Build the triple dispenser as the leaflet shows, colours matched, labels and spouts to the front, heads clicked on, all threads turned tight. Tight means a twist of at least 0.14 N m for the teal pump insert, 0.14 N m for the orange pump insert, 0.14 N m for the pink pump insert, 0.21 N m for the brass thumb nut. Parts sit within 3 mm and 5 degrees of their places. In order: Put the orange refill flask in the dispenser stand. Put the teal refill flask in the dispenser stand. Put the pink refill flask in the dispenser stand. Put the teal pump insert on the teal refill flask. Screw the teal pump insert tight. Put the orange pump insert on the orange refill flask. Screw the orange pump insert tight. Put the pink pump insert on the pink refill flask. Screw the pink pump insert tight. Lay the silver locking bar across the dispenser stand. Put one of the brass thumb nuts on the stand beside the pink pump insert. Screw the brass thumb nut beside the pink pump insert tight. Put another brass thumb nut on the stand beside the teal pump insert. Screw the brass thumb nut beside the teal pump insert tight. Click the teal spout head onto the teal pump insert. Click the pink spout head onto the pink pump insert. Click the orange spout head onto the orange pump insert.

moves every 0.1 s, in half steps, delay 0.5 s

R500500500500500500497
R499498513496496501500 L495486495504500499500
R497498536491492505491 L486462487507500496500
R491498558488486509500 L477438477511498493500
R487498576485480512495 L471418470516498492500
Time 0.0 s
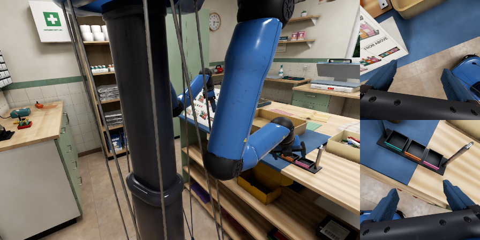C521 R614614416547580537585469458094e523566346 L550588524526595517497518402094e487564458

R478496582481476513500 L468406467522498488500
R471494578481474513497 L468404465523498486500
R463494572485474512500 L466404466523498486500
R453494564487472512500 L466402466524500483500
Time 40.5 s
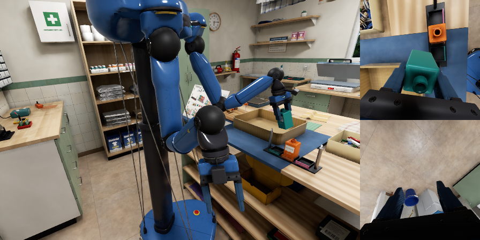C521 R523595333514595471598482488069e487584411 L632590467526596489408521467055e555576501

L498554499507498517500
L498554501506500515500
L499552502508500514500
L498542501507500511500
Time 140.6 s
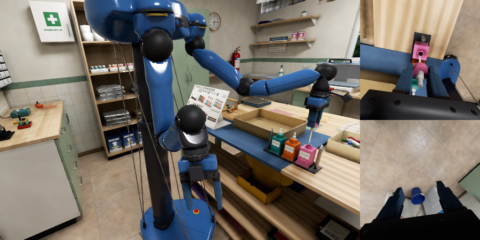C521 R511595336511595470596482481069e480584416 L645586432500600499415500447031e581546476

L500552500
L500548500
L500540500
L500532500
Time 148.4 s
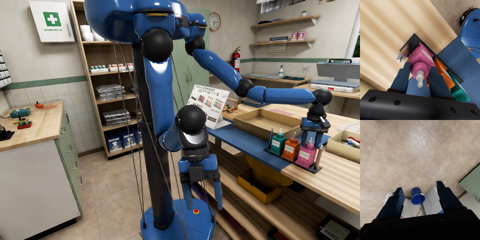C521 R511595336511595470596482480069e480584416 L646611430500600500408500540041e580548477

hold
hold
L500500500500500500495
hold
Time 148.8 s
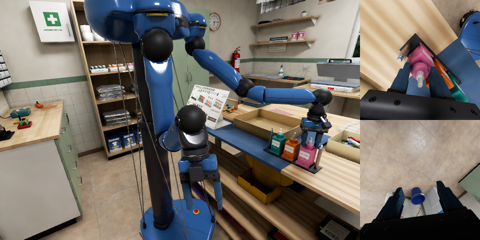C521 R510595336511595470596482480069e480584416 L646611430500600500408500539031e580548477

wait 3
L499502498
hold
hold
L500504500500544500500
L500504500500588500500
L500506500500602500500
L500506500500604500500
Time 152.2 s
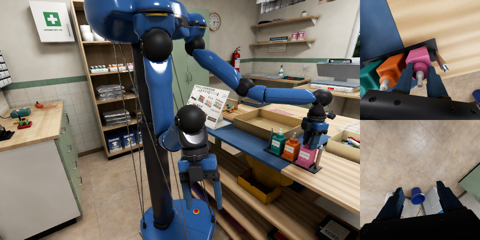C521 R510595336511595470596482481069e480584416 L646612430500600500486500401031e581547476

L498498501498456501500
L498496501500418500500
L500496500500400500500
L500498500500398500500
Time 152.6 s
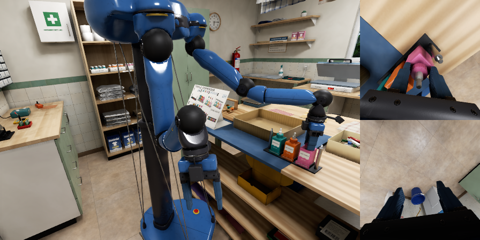C521 R511595336511595470596482480069e480584416 L646613430500600500460500408040e581547476

L500500500500398500500
L500500500500398500500
L500500500500398500500
L500498500500398500500
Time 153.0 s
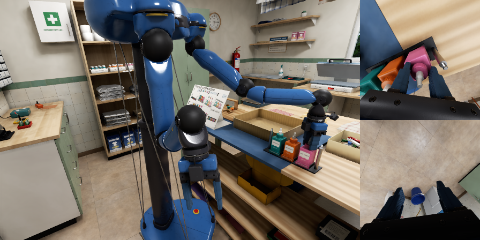C521 R510595336511595470596482480069e480584416 L645612430500600500511500401040e580548477

L500498500498398501500
L500500500498396501500
L498500501501398502500
L498500501501398502500
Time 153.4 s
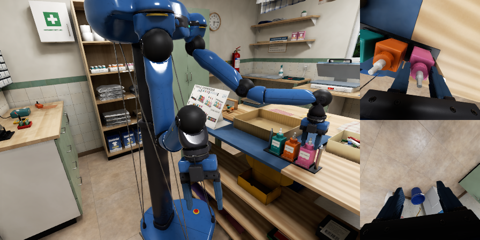C521 R511595336511595470596482480069e480584416 L646612430500600500578500438040e580548477

L500498500500398500500
L500500500500398500500
L500500500500398500500
L500498500500398500500
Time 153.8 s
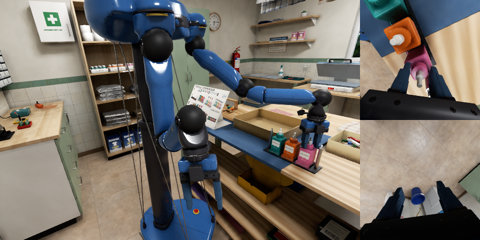C521 R510595336511595470596482480069e480584416 L646612430500600500599500511040e580548477

L500498500500398500500
L500500500498396501500
L500500500498396501500
L499500502500398500500
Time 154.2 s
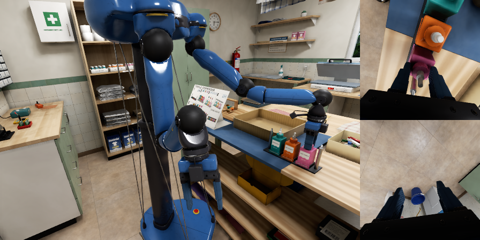C521 R510595336511595470596482480069e480584416 L646612430500600500562500578040e581548476

L498498501500398500500
L500500500500398500500
L500500500500398500500
L500500500498404501500
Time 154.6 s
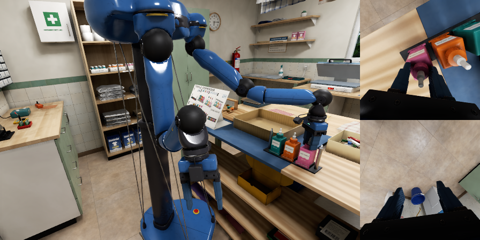C521 R511595336511595470596482480069e480584416 L646612430500600499488501599040e581548477

L500500500498442501500
L501500502500480500500
L500498500
L498498501500500500487
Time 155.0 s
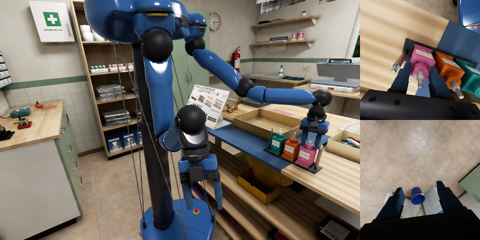C521 R510595336511595470596482480069e480584416 L646612430500600500422500562040e580548476

hold
L500500500
hold
hold
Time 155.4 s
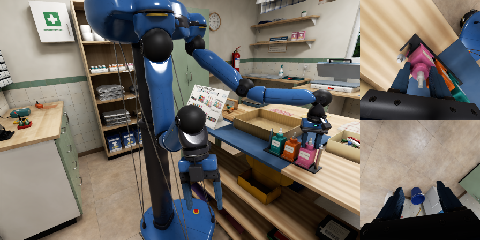C521 R511595336511595470596482480069e480584416 L646612430500600500408501539040e580548477

hold
hold
L500500500500500500495
hold
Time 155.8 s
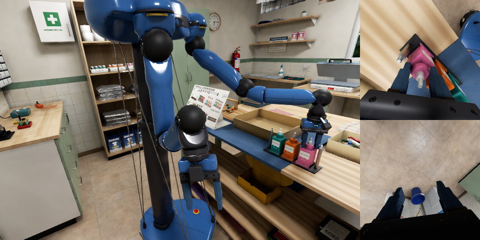C521 R510595336511595470596482480069e480584416 L646612430500600500408500540031e580548477

hold
L500502500500542500500
L500502500500584500500
L500504500500598500500
L500504500500600500500
L500502500500600500500
L500502500500600500500
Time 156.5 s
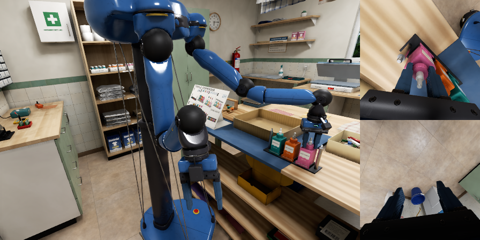C521 R510595336511595470596482480069e480584416 L646612430500600500414500551031e581548477

L500502500500600500500
L502502499499600498500
L502502499499598498500
L500502500499598498500
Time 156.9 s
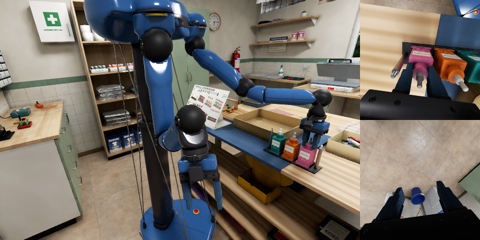C521 R510595336511595470596482480069e480584416 L645612430500600500473500596031e581547477

L502502499500600500500
L502502499500600500500
L502502499499600498500
L499502498499594498500
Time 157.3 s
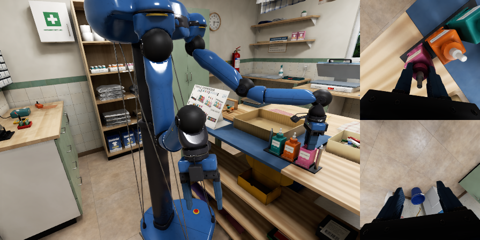C521 R510595336511595470596482480069e480584416 L645612430500600499547501588031e581548477

L499502498501558498500
L500502500500522500500
hold
hold
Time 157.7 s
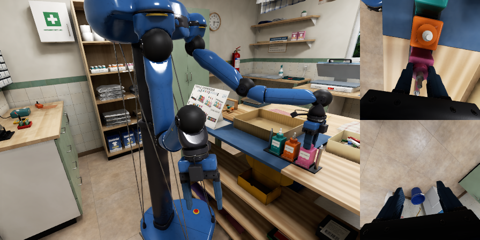C521 R510595336511595470596482480069e480584416 L646612430500600499595501533031e581547477

L500502500500530500500
L500502500500554500500
L501502502500540500500
L501500502502516499500
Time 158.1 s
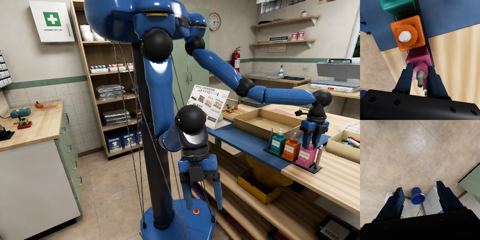C521 R510595336511595470596482480069e480584416 L646612430500600499600500508030e581547477

hold
hold
L500500500499524498500
L501500502499544498500
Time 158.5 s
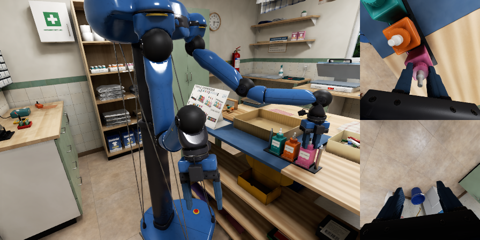C521 R510595336511595470596482480069e480584416 L645613430500600499599500483031e581547477

L501500502500532500500
L502500499
hold
hold
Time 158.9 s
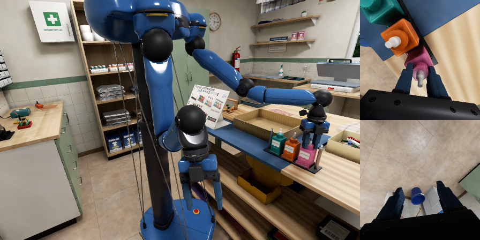C521 R510595336511595470596482480069e480584416 L645613430500600500597500476032e580548477

L500500500500532500500
L500500500499556498500
L500500500499540498500
L500500500500516500500
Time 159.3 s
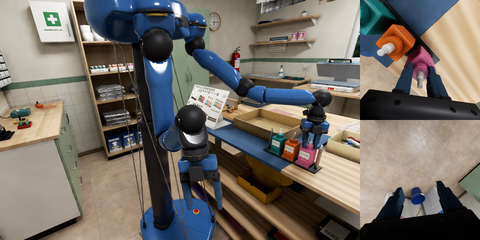C521 R510595336511595470596482481069e480584416 L645613430500600500593500463031e581547476

hold
hold
L502500499500502500512
hold
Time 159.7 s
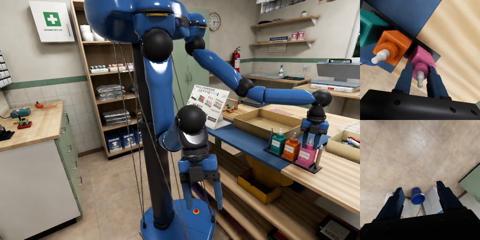C521 R510595336511595470596482480069e480584416 L645613430501600500581499441031e580548477

hold
hold
L500496500
L498480501
L497458503498498499504
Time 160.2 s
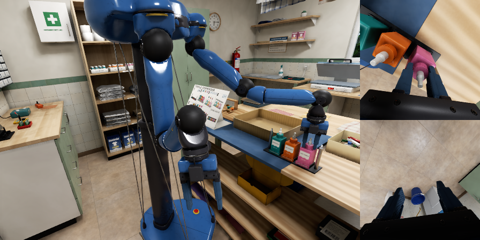C521 R510595336511595470596482480069e480584416 L645613430500600500580500440032e581547476

L496434509494496493500
L494416518493492488504
L492408525489490482500
L490410534486486479500
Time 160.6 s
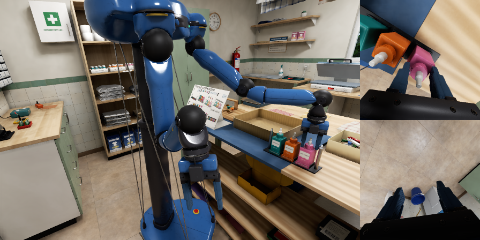C521 R511595336511595470596482480069e480584416 L646612430500600500579500439042e580548477

L486424547485480481500
L479440560485476483503
L475460569486472485500
L473478576487470489500
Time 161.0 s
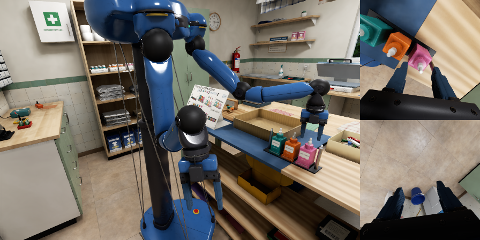C521 R511595336511595470596482480069e480584416 L645596432508600495582491443050e575556481

L470490581487468491500
L470496582488468493500
L469500585488468495500
L467500585490466494500
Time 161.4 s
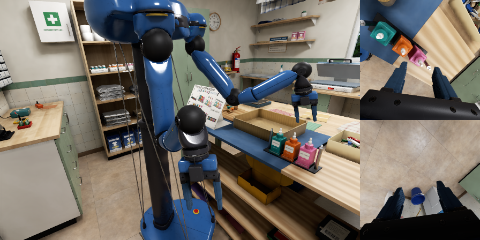C521 R510595336511595470596482480069e480584416 L641581443524596486586472458053e568566490

L465500586490466494500
L467500587491468496500
L466502590491466496500
L466504590491466498500
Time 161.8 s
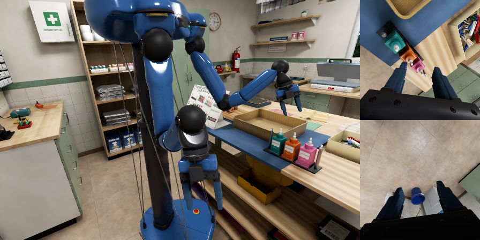C521 R510595336511595470596482480069e480584416 L635578461534592483591463483053e557575501

L464514590494466502500
L464526588495466505500
L464544582497468511500
L466558573498472517500
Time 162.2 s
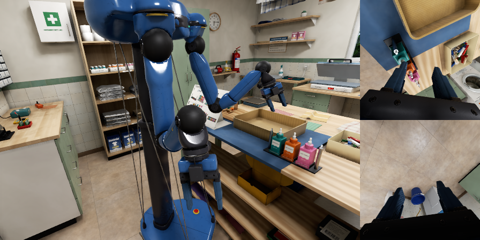C521 R510595336511595470596482480069e480584416 L627578480542590485591459509053e546580510

L473558555499480519500
L485546535500488516500
L492526517503492510500
hold
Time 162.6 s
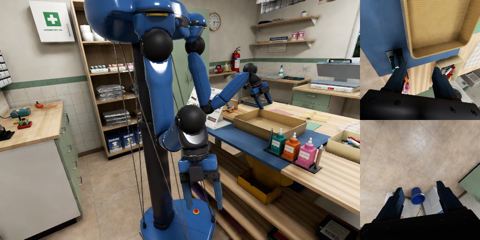C521 R510595336511595470596482480069e480584416 L619582500543590491586462534053e534583517

hold
hold
hold
hold
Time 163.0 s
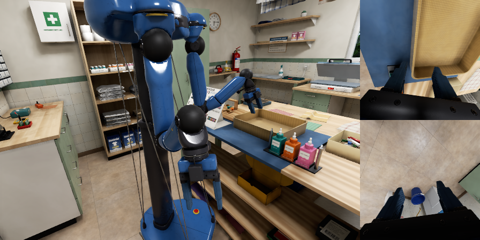C521 R510595336511595470596482480069e480584416 L614593510533594496585473546053e530584518

B502499496
L500500500 B506497485
B511495469
B515493455
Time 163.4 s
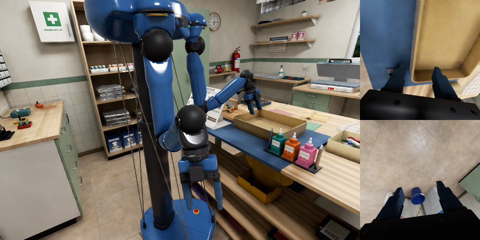C521 R510595336511595470596482480069e480584416 L614594510532595497584473546053e530584518

B519491444
B522489436
B524489433
B523489433
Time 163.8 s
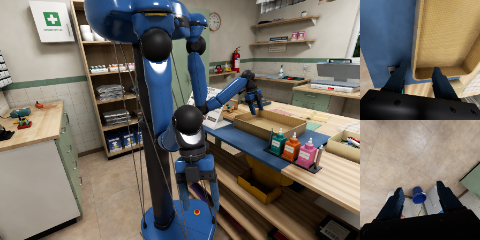C521 R505595333510595469595482476069e479584414 L617594502532595495586473542053e533584514

B521489437
B518491446
B514494459
B509496473
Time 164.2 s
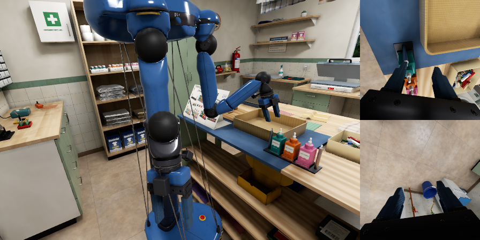C521 R485595322504595468589482458069e474584407 L626594467531595489593473525053e546584495

B504498489
hold
hold
hold
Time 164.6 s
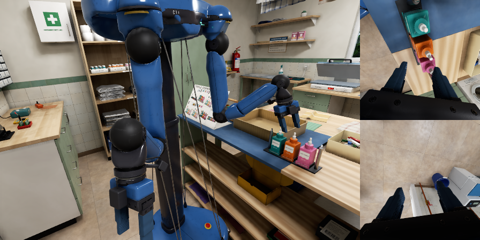C521 R464595317499595468581482444069e468584402 L628594436528595485596473509053e554584477

hold
hold
L510496520499492498500
L523494548499482496500
